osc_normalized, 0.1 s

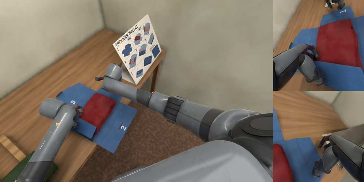R 657 -71 25, -13 5 -99, 96 -25 -14, 29, tips 17 15 108, 27 78 109, 6 44 75, -13 40 66. L 493 175 30, -28 3 -96, -95 11 29, 27, tips 18 -16 108, 27 -75 108, 6 -44 75, -13 -41 67. Base. Camera 118 -25 689, 55 -20 -81, -34 -94 0

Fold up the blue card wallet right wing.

[0.013, -0.001, -0.033, -0.011, 0.001, -0.023, 0.39, 0.000, 0.000, 0.000, 0.000, 0.000, 0.000, 0.000, 0.000, 0.000, 0.000, 0.000, 0.000, 0.000, 0.000, 0.000, 0.000, 0.000, 0.000, 0.39, 0.000, 0.000, 0.000, 0.000, 0.000, 0.000, 0.000, 0.000, 0.000, 0.000, 0.000, 0.000, 0.000, 0.000, 0.000]
